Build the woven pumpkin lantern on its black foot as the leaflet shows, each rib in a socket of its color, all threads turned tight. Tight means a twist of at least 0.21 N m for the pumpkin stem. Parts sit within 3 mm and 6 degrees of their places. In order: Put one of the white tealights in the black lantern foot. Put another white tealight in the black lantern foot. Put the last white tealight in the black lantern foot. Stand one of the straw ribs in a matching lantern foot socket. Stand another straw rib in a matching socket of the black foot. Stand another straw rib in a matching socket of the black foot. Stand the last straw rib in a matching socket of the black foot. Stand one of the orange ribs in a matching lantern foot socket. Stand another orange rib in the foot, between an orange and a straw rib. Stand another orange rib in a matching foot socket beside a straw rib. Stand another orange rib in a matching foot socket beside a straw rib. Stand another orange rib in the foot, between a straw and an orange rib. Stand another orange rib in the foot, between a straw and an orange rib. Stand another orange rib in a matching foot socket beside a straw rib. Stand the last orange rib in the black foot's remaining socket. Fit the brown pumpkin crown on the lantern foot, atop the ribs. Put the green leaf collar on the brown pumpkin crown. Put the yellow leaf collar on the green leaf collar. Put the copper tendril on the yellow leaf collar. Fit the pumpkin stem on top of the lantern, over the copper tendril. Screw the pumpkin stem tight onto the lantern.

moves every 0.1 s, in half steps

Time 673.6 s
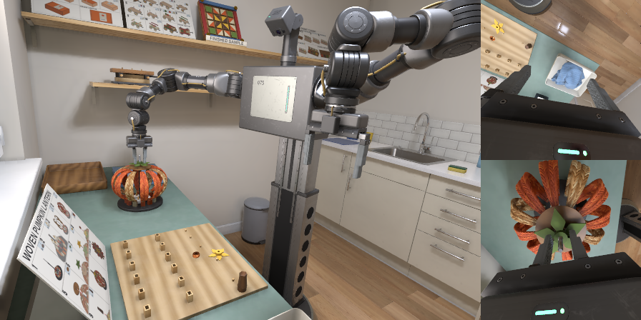C514 R385596567500600500587500550033e408496614 L554541396500600500570500429110e613460406

R500496500
R500478500
R500452500
R501424498
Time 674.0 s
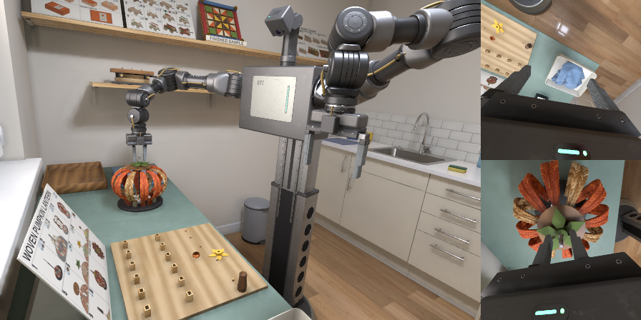C514 R385592567500600500587500550034e409495615 L554541396500600500570500429110e613460406

R508412493
R533436467500498500500
R562470437501494498508
R584508416503492500500
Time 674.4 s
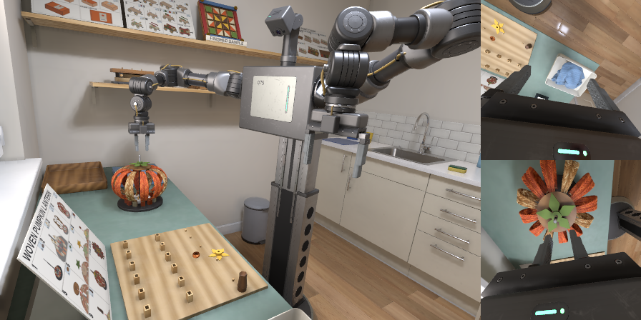C514 R389579563500600500586500551034e409490615 L554541396500600500570500429110e613460406

R590532408501494498500
R591544406500494500500e474510406
R593544408498494499500e479514394
R594542409498492499500e483520385
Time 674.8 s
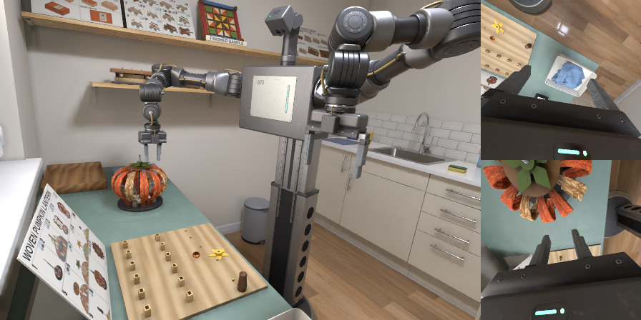C514 R410587542500600501583500555042e404492596 L554541396500600500570500429110e613460406

R593542410498494499500e489526385
R591542406498494499500e496528375
R592546409500494500500e507534368
R591542406500492500500e516538370
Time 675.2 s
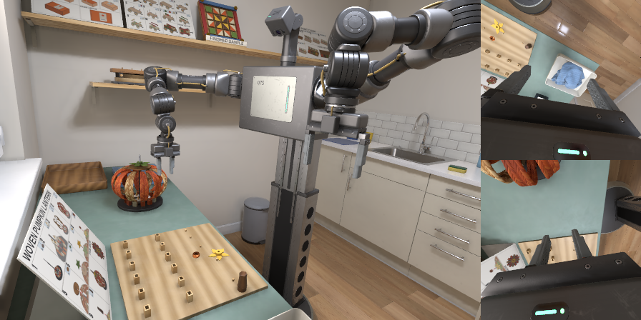C514 R429596524500600501581500559042e403498571 L554541396500600500570500429110e613460406

R593542408498492499500e528542370
R592542409498494499500e539542373
R592544409498494499500e549544376
R593544408500494500500e558542378
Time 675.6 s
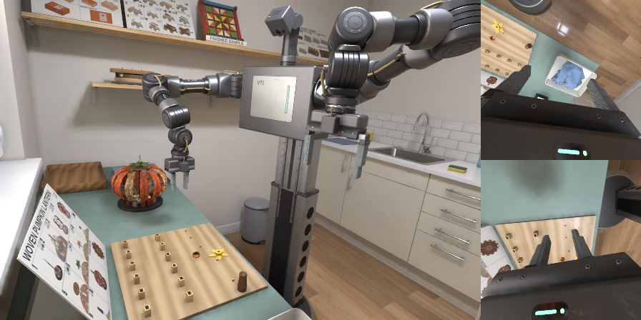C514 R448605506500600501578499563042e411507544 L554541396500600500570500429110e613460406

R592542409499492502500
R592542409499492502500
R592540409498494499500
R592542409498494499500
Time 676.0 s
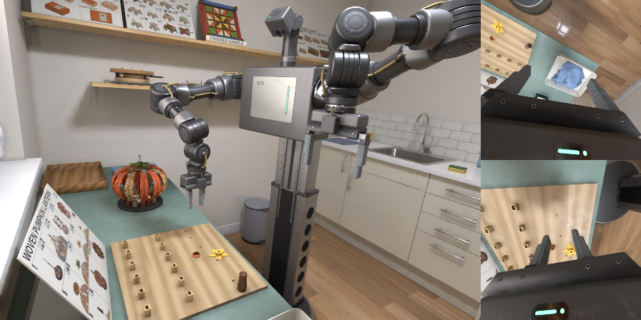C514 R467614487500600501575499566042e427516521 L554541396500600500570500429110e613460406

R589542412497494500500e597536416
R585540414499494502500e600532424
R576536422499494502500e595526437
R561530438e576520455
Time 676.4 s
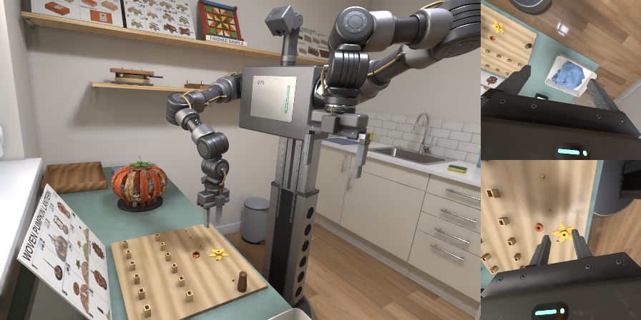C514 R485622470500600501572500570042e447523506 L554541396500600500570500429110e613460406

R542518456498496499500
R520510480
R505502494
R497500500
